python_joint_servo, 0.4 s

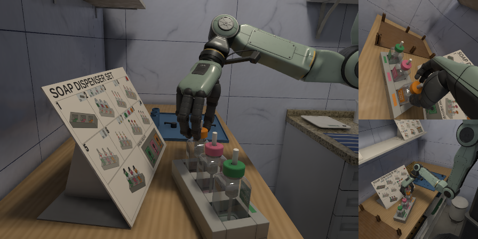R joints -11 2 106 34 -91 -61, 468 202 147, 1 1 -100, 20 98 1, 48, tips 19 23 149, 31 90 150, 8 90 150, -13 48 80. Torso joints 795. Base. Camera 295 766 341, 36 -89 -28, -92 -39 4
arm.servo_j([-0.197, 0.039, 1.852, 0.593, -1.594, -1.069])
arm.gripper.move(0.048)
arm.move_thumb(0.019, 0.023, 0.149)
arm.move_index(0.031, 0.090, 0.150)
arm.move_middle(0.008, 0.090, 0.150)
arm.move_ring(-0.013, 0.048, 0.080)
torso.move(0.795)
base.move(0.000, 0.000, 0.000)

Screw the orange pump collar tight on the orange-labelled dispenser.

arm.servo_j([-0.192, 0.153, 1.714, 0.665, -1.798, -1.374])
arm.gripper.move(0.037)
arm.move_thumb(0.019, 0.028, 0.149)
arm.move_index(0.031, 0.085, 0.150)
arm.move_middle(0.008, 0.083, 0.150)
